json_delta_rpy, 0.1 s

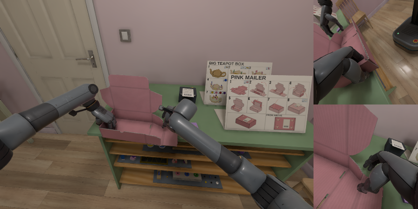R 662 -61 850, 11 37 -92, 98 -18 4, 54, tips 17 11 124, 27 82 125, 6 82 124, -16 83 121. L 636 254 819, 3 15 -99, 13 98 15, 4, tips 13 -36 122, 24 -55 123, 6 -58 122, -14 -59 120. Base. Camera 137 -3 1322, 82 -2 -57, -3 -100 0

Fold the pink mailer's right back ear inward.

{"right": {"position": {"x": -13.5, "y": 9.7, "z": -1.3}, "rotation": {"roll": -1.0, "pitch": -0.6, "yaw": 0.0}}, "left": {"grip": 0.00}}
